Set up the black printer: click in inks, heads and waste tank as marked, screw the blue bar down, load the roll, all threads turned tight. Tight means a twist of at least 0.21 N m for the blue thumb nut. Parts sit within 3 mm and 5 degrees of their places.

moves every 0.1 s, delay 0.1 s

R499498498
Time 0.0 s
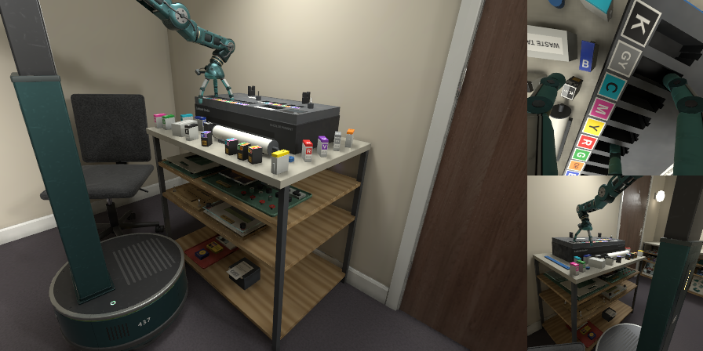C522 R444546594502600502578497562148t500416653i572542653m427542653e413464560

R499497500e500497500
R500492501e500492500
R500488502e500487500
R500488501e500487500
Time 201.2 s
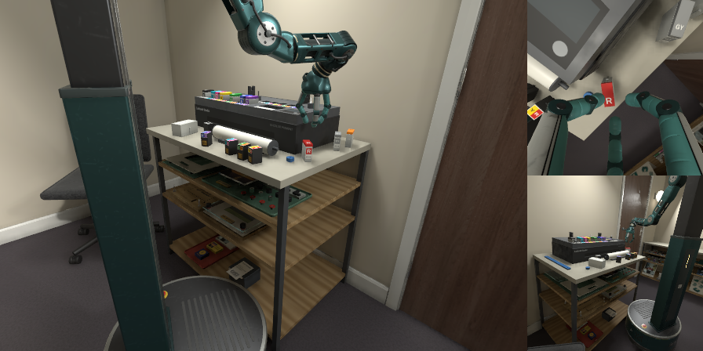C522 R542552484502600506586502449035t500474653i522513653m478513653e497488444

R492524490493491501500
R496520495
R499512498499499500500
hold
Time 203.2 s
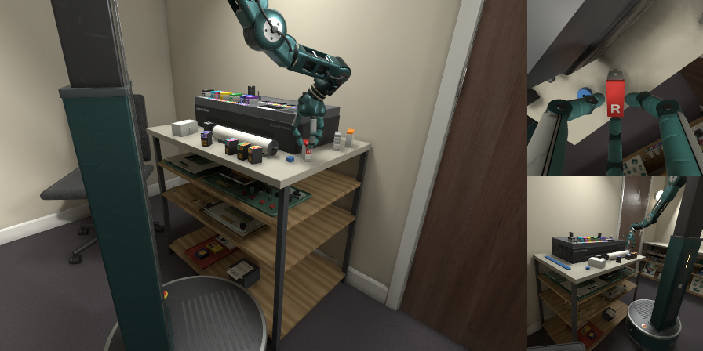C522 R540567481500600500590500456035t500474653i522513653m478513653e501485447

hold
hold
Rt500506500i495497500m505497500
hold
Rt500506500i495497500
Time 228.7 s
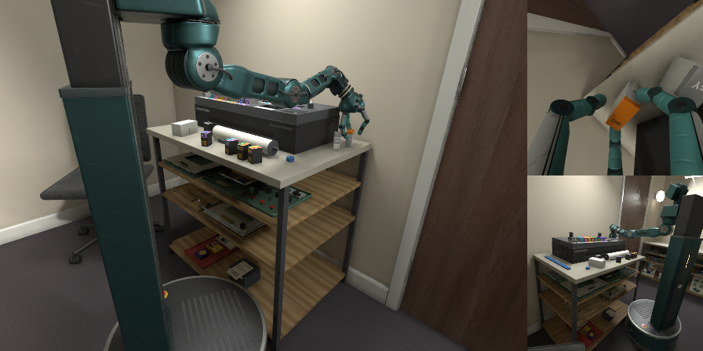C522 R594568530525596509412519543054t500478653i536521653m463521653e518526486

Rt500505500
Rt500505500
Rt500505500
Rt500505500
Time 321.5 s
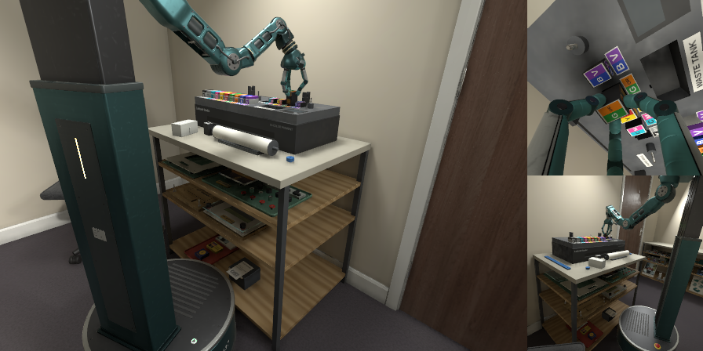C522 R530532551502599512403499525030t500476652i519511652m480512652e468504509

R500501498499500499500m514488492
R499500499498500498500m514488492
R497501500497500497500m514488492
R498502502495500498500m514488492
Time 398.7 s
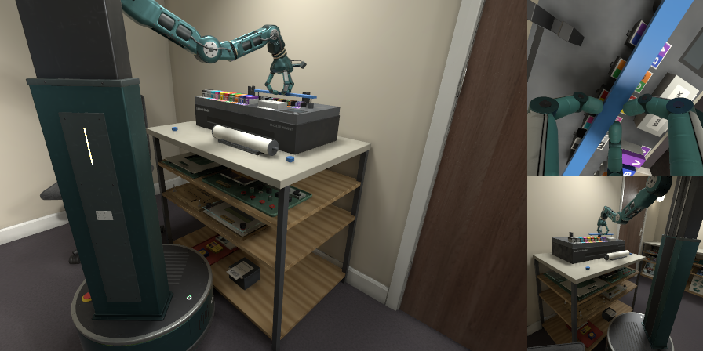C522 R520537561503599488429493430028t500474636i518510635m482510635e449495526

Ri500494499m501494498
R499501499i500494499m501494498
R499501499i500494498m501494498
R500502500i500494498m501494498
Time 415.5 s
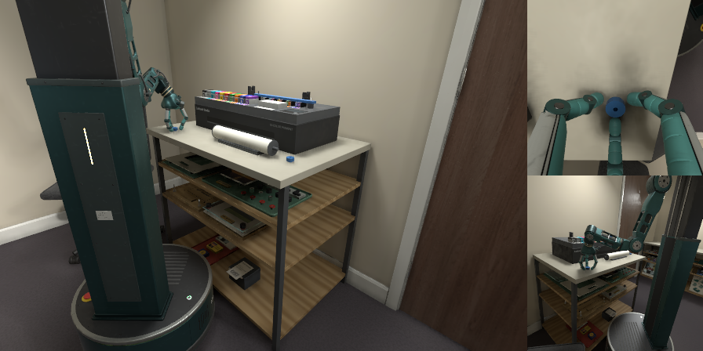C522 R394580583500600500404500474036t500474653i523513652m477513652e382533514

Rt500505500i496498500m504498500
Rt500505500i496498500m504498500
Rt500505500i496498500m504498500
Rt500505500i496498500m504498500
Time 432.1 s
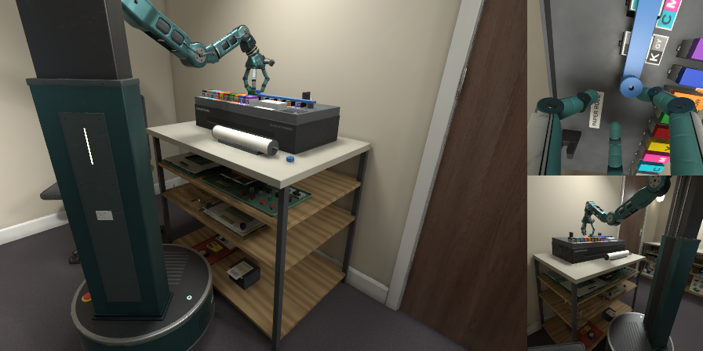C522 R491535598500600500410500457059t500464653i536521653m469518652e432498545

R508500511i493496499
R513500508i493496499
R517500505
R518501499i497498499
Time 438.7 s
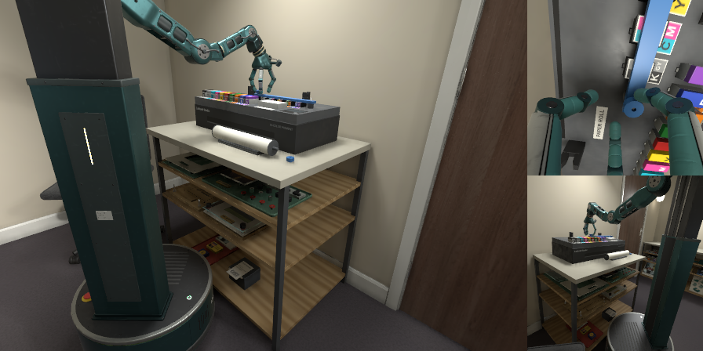C522 R499535594500600500410500457058t500464653i534519653m469518652e437496543

R500499497i494497499
R492500494t500503500i499499500m502499500
R489501493t500509500i502501500m507496500
R491500494t500503499i497498499m504498499
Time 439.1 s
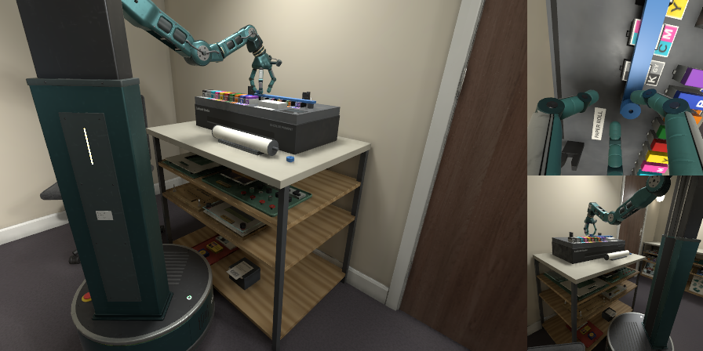C522 R497535591500600500410500457049t500469653i531518652m472516652e435498542

R495500494t500513495i481489493m517490493
R497500493t500524489i466480483m530483483
R497500493t500531484i461477474m536479475
R497499496t500520489i466480476m527485481
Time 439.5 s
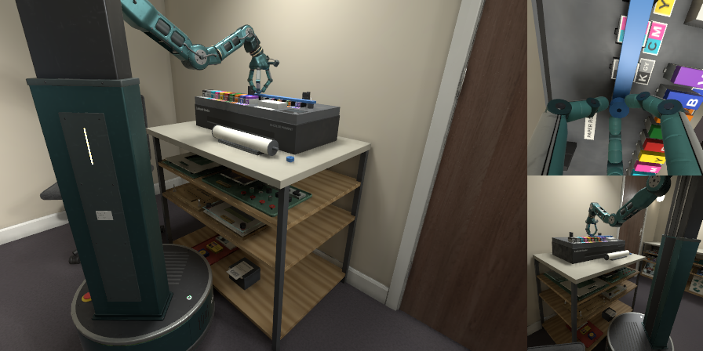C522 R496535589500600500410500457021t500485646i520511649m484509647e434502540

R497499496t500513493i470483480m524486484
Rt500511495i472484482m523487486
Rt500511494i473485483m522487486
Rt500514492i471484480m524486483
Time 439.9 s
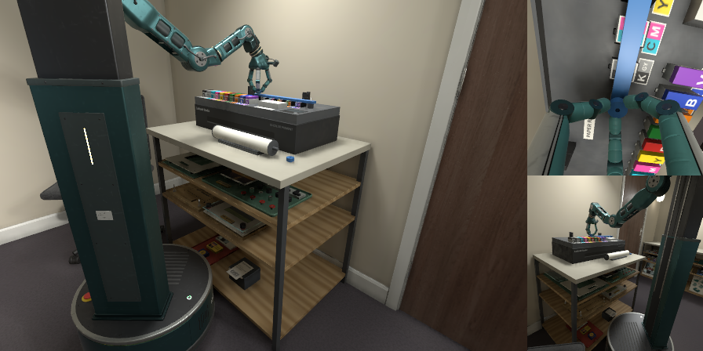C522 R496535589501600501410501457021t500484647i519511650m484509648e434502540

Rt500516490i470483478m526485481
Rt500517490i469483477m527484480
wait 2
R498499497500509500500
R498499497500518500500
R498499497499522501500
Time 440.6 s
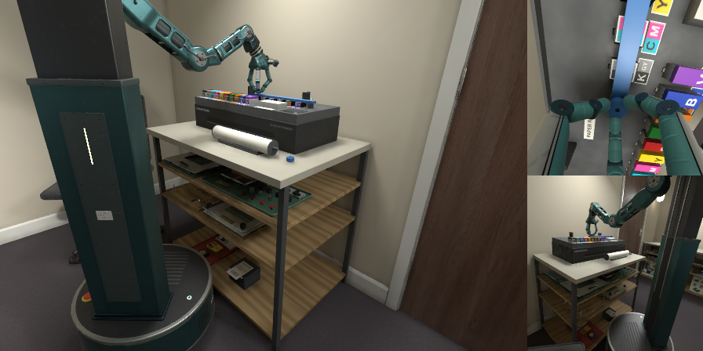C522 R496535589501600501407501464021t500484647i519511649m484509648e433502540

R497499498499523501500
R497499498499523500500
R497499497500523500500
R496499498500523500500
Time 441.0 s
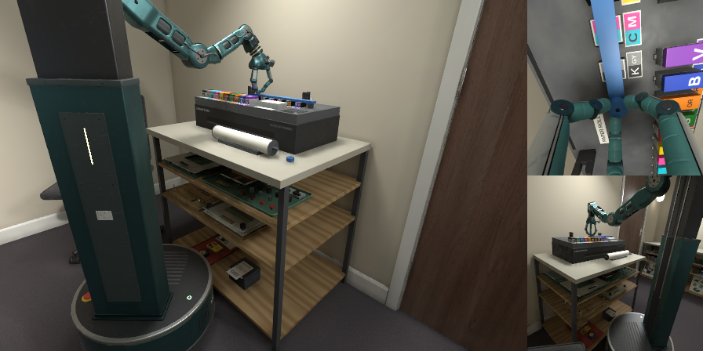C522 R496535589500600500400500495020t500485647i519511649m484509648e433498544

R496499498500523500500
R496499498499523500500
R496499498499524501500
R496499499500524501500
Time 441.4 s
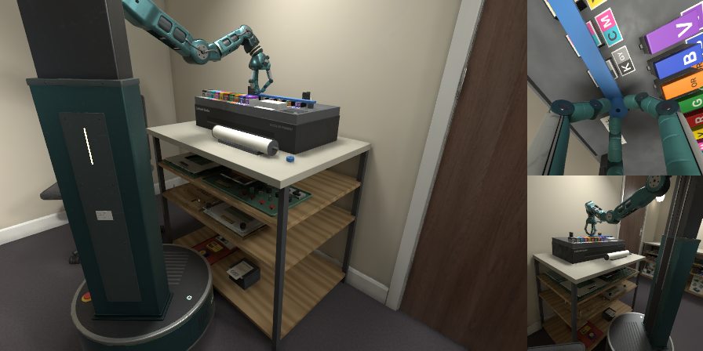C522 R496535588501600500404501526020t500485647i519511649m484509648e434493547

R496499499500523500500t500515491i468483478
R495499499500523500500i468483478
R496499500500523500500i468483477m527484479
R496499500500518500500i469484478m528484479
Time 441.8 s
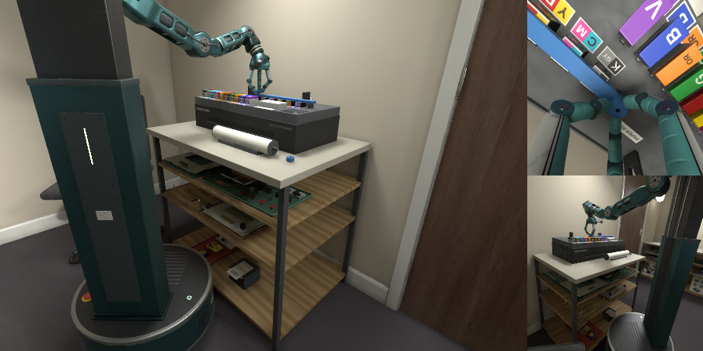C522 R496535588500600501417500555020t500484647i518511649m484509648e436487550

R496499500500512500500i469484478
R496499501499509501500i469484478
R496499501499509501500i469484478
R496499501500509500500i469484478
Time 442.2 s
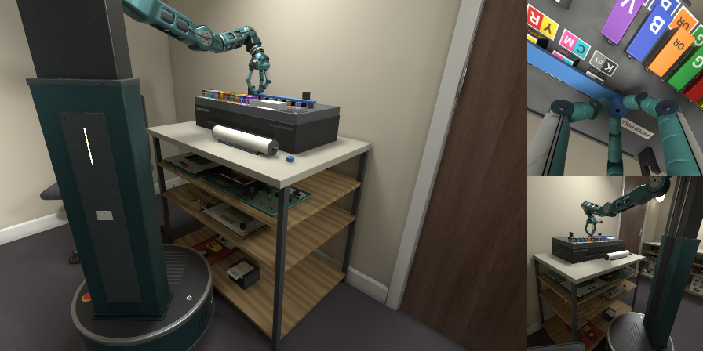C522 R496535588500600500426500568020t500484647i519511649m484509648e438481552

R496499501500509500500i469484478
R498499500500500500500i469484478
Ri469484478m527483479
Ri468484478m527483479
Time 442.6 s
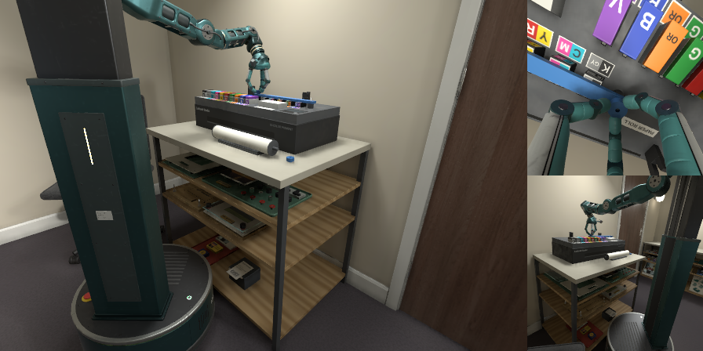C522 R496535588500600500428500570020t500484647i519511649m484509648e438481552

Ri468484478m527483479
Ri468484478m527483479
Ri468484478m527483479
R498499501500503500500i468484478m527483479
R498499501500507500500i468484478m527483479
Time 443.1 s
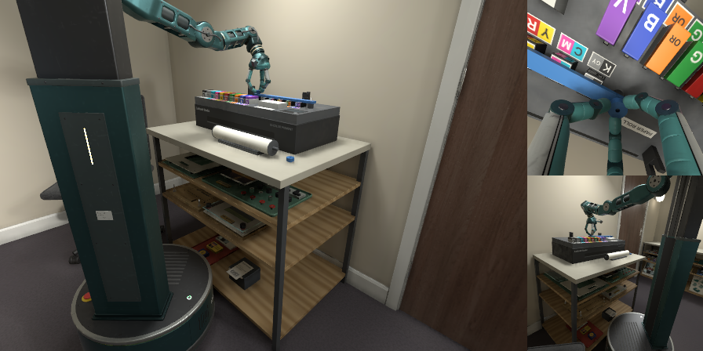C522 R496535588500600500429500571020t500484647i519511649m484509648e438480552

R498499501500510500500i468484478m527483479
R498499501500511500500i468484478m527483479
R498499501500509500500i468484478m527483479
Ri468484478m527483479
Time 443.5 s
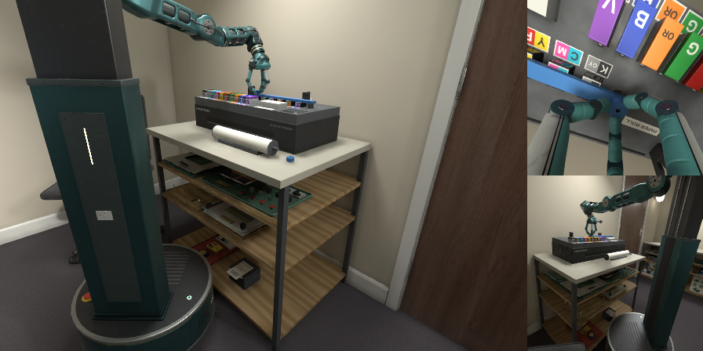C522 R496535588500600499438500578021t500485647i519511650m484509648e440472554

R498499501i468484478m527483479
Rt499516491i468485478m527483479
R499500500500500500500t499516491i468485478m527483479
Rt499515491i468485478m527483479
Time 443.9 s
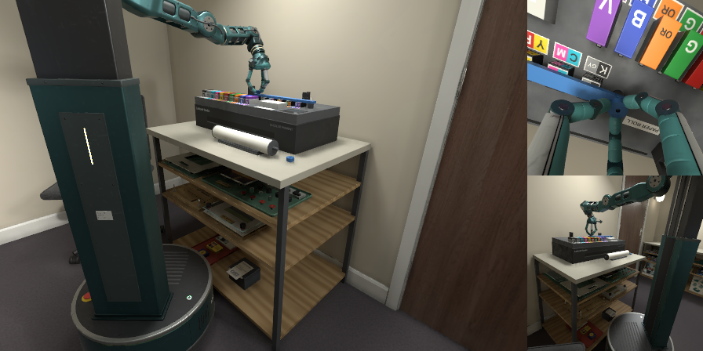C522 R496535588500600499438500578020t500485647i519511650m484509648e440472554

Rt499515491i467485478m528483479
Rt499515491i467485478m528483478
Rt499515491i467485478m528483478
R500500500500500500500t499515491i467485478m528483478
Rt499515491i467485478m528483478
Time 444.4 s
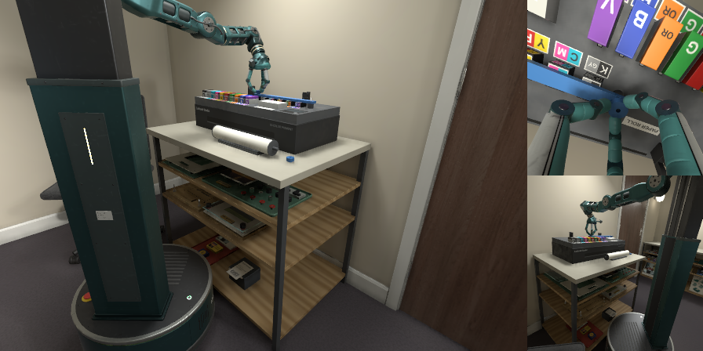C522 R496535588499600499437500577020t500485647i519511650m484509648e440472554

Rt499515491i467485478m528483478
Rt499515491i467485478m528483478
Rt500509495i479490488m518489488
Rt500502500i496498499m504498499
R499499500t500499500i501500500m499500500
R498496500500503499500t500499500
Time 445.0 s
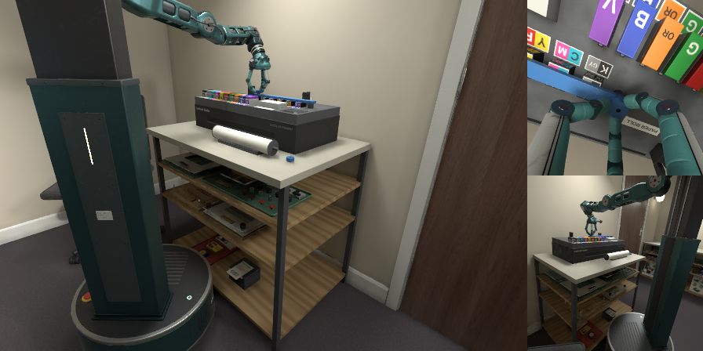C522 R496535588500600499436500577022t500484647i520512650m483510648e440472554

R497492501500504499500
R498487501
R499486500
R500492499t500495502i502501501m497502502
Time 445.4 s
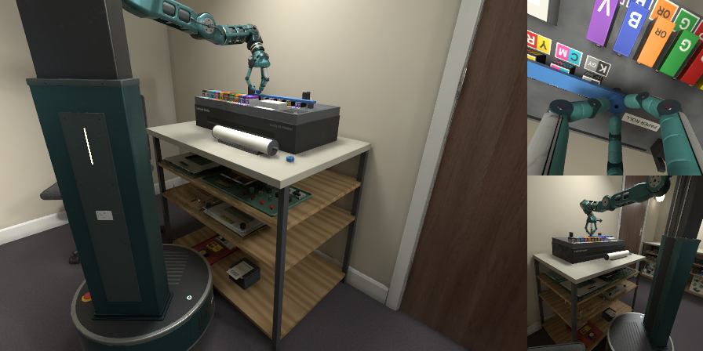C522 R496531588501600499439501579023t500483647i520512650m483510648e440473554

R500497499t500492504i503502502m495503504
Rt500491504m494503504
Rt500493503i503502501m495503502
R497498501500498500500t500495502m496502501
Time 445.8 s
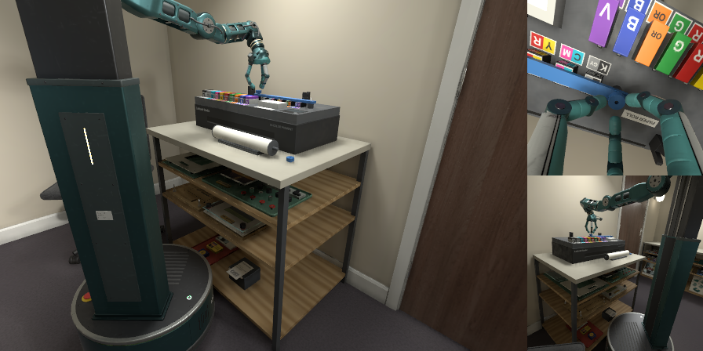C522 R496530588500600499439501580035t500475651i523513652m478513652e440473554

R490492504499494501500t500497501
R481489507498489501500
R472490510498484501500
R464494511498478501500
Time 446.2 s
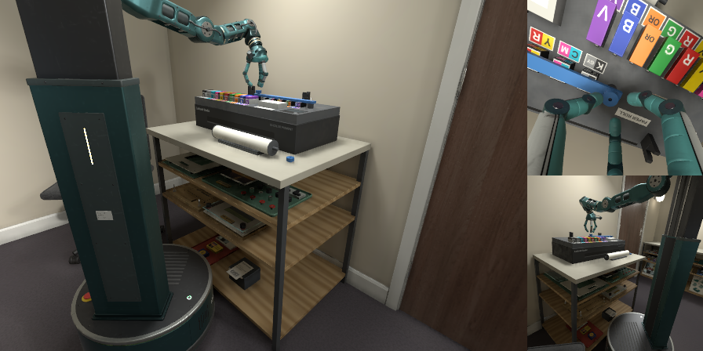C522 R489526591500600497428501570041t500471652i525514652m475514652e435481555

R457495511499473501500
R453496510501470501500
R451497508501468500500
R450497507502467499500
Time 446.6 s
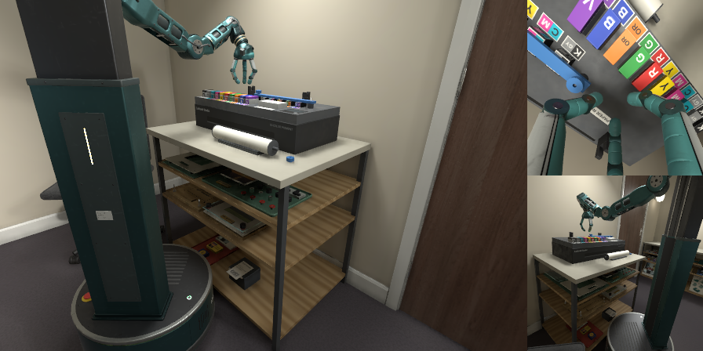C522 R470525596500600497406501535041t500471652i525514652m475514652e422497554

R450497506502467499500
R451496505501467499500
R452497504500467499500
R453497504500467498500
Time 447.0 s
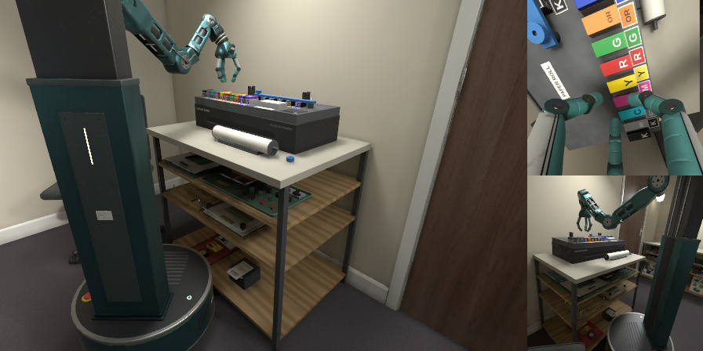C522 R452523598503600500400503494041t500471652i525514652m475514652e410509550

R454497503500467498500
R456497503500468498500
R459498502500471498500
R463498501500474498500
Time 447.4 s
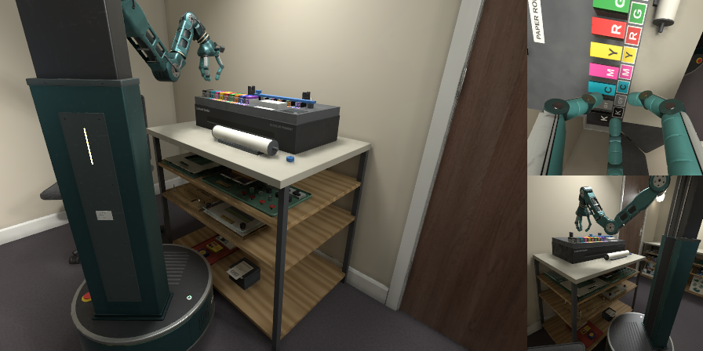C522 R432522600507600502417507445041t500471652i525514652m475514652e400515547

R468499501500477498500
R476499501500482499500
R487499501500490500500
hold
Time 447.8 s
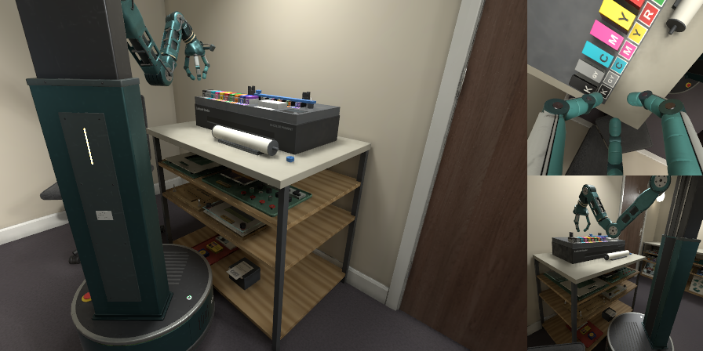C522 R422522601509600504433509426041t500471652i525514652m475514652e396517545

hold
hold
hold
hold
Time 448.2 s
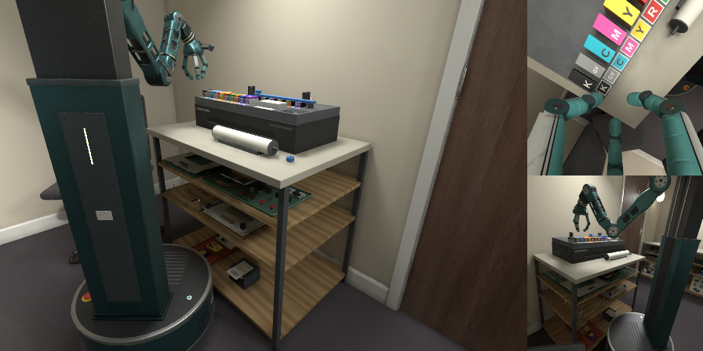C522 R422522601508600504434508426041t500471652i525514652m475514652e396517545

B494500505
B483500514
B469499526
R499498495 B456499536
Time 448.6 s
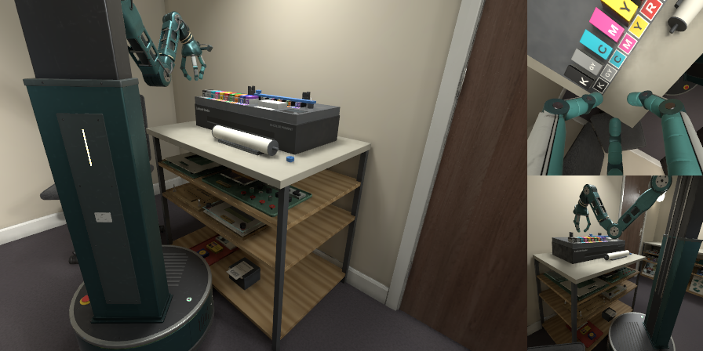C522 R417522597508600504436508423041t500471652i525514652m475514652e393517540

B445498544
R499498496 B438497550
B436497553
B438497549
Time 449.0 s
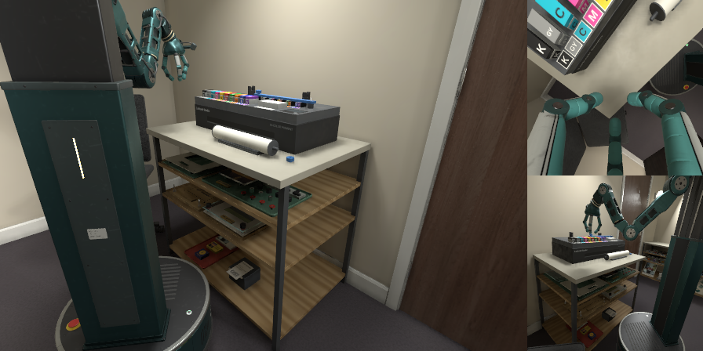C522 R401521575507600506447509415041t500471652i525514652m475514652e386517516

B442497546
B450498540
B461499530
R500501502500500500500 B475499519
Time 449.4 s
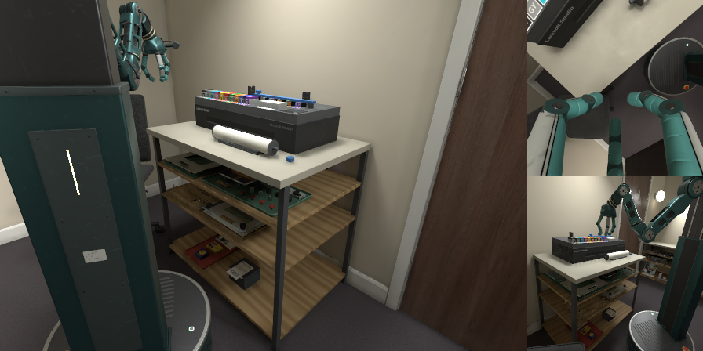C522 R390521553507600507458509410041t500471652i525514652m475514652e382517494

B489500508
R500502505 B492500494
B485500479
R502500500 B472501464
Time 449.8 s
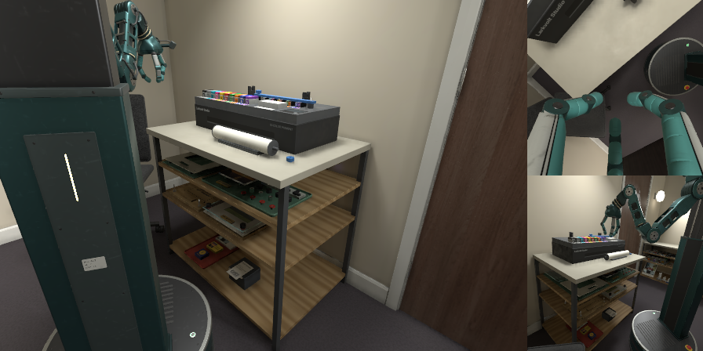C522 R395523551507600506456508411041t500471652i525514652m475514652e384517489

R504497494 B460501449
B449502438
R502498496 B442503430
B438504423
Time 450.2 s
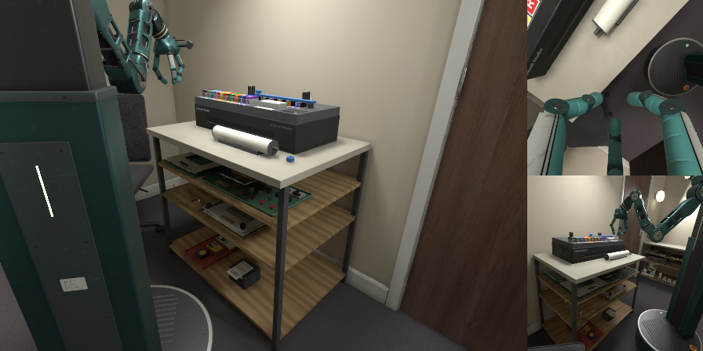C522 R420522529508600505443509418041t500471652i525514652m475514652e401517471

B438504422
B439504424
B442504428
B448504435
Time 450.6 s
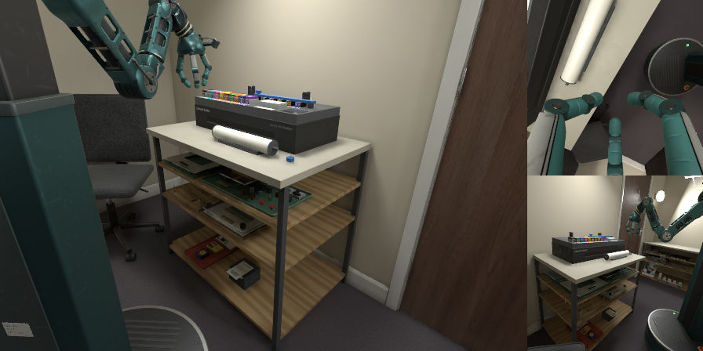C522 R448522496508600504427509433041t500471652i525514652m475514652e417517443

B457503446
B467502461
B478501476
B491501489
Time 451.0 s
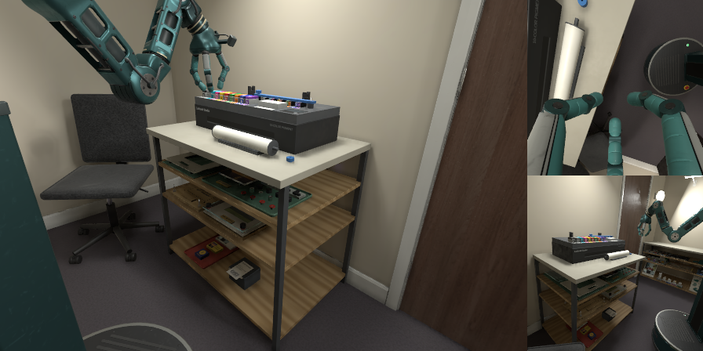C522 R461521473509600503419509442041t500471652i525514652m475514652e424517425

R498501503 B505501492
B518501484
R501502504 B530500469
B540499454
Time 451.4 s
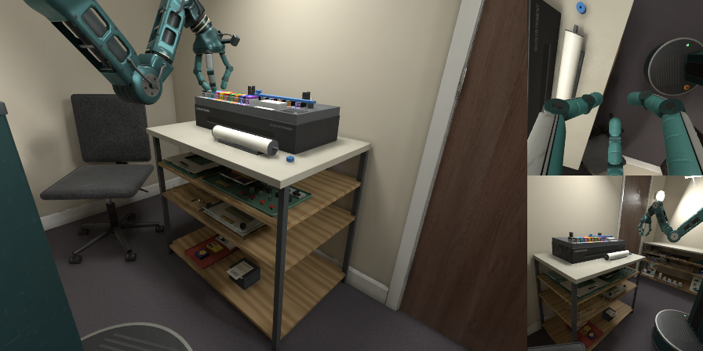C522 R469521478509600502416509447041t500471652i525514652m475514652e427517430

B550498444
R502501500 B558497437
B564496431
B567496427
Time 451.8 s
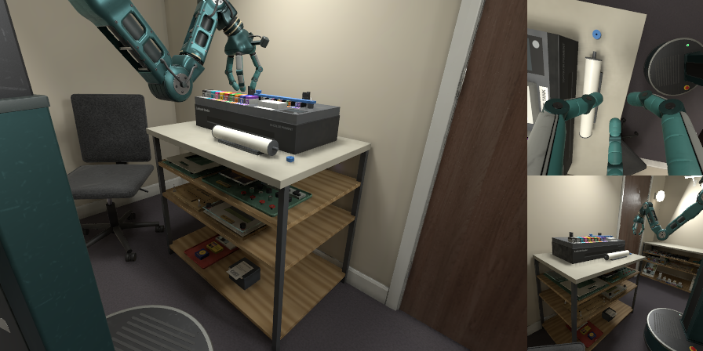C522 R493522485509600501408509461041t500471652i525514652m475514652e446517445

B569496427
R502500500 B567496428
B563496431
B557496438
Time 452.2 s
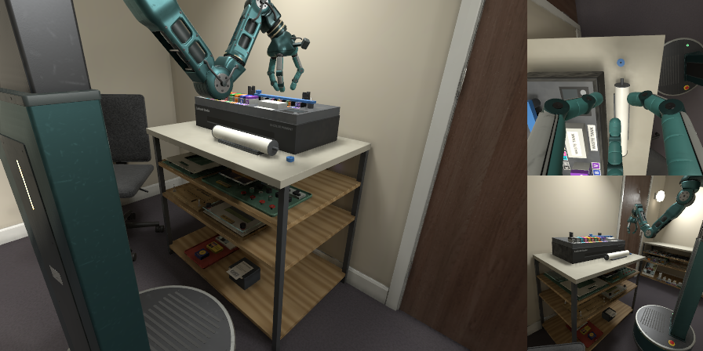C522 R526522490509600498402509480041t500471652i525514652m475514652e471517460

B549497448
R498499498 B540498459
R498499499 B529498471
B516499483
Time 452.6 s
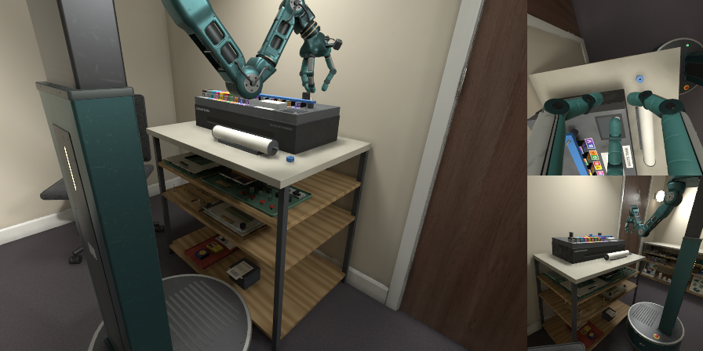C522 R546522489509600497401508493041t500471652i525514652m475514652e489517466

R497498500
hold
R497498498
hold
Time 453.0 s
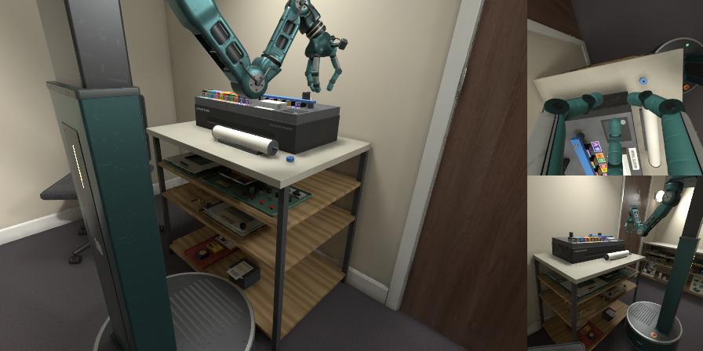C522 R547521488509600497401509494041t500471652i525514652m475514652e490517467

hold
hold
hold
hold
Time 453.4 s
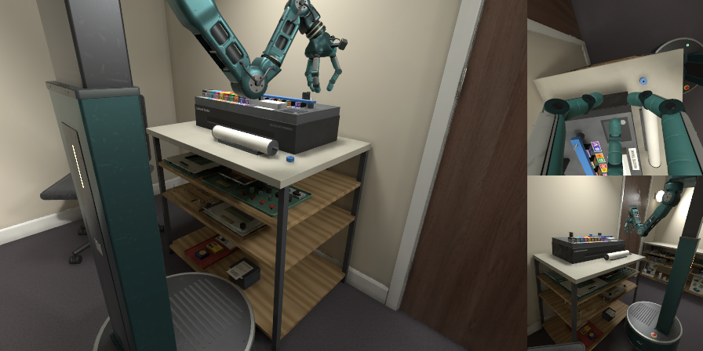C522 R547522488509600497401509494041t500471652i525514652m475514652e490517467

R495510495502507501500 B500500500
R491522491504514502500
R487532486505521502500
R484537483506525502500
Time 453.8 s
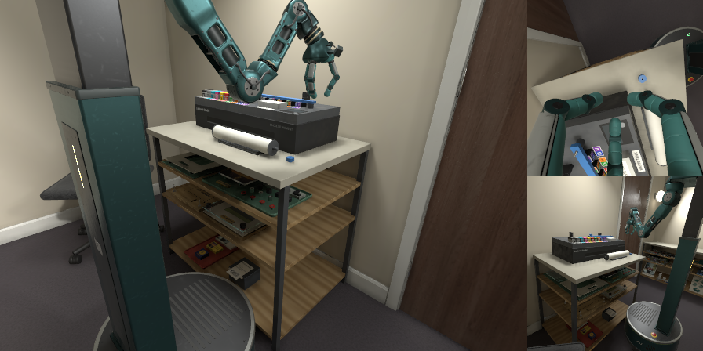C522 R544529485507600501401507511041t500471652i525514652m475514652e485522463

R481542481507528503500
R479545481507529504500
R478547483507529504500
R478546487506527504500
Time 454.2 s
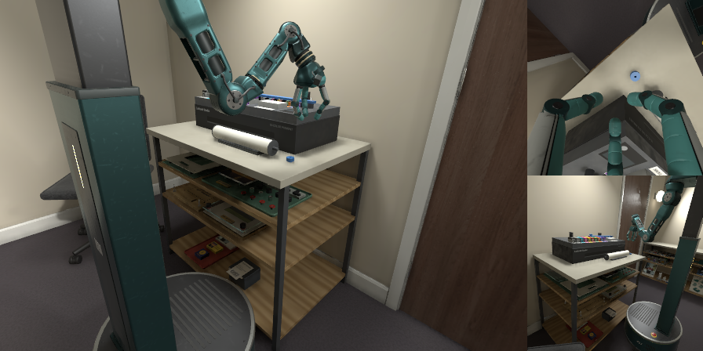C522 R534550477504599510416498555041t500471652i525514652m475514652e472530455

R479543493505521503500
R480538500502514502500
R483534504500508502500
R488529506499504501500
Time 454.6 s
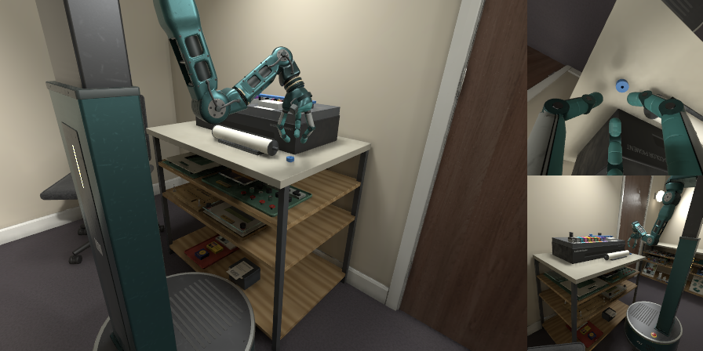C522 R526566478503599512428494569041t500471652i525514652m475514652e462533450

R493525504500502500500
R497520502500501500500
R498511501
hold
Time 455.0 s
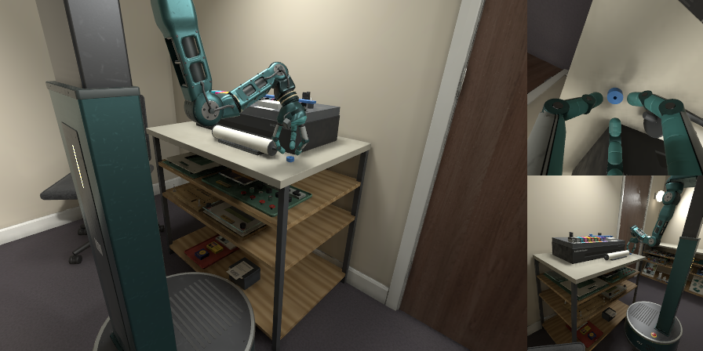C522 R525572479503599512429494570041t500471652i525514652m475514652e459534448

R500500500
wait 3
R500505500
R501511501
R501515501
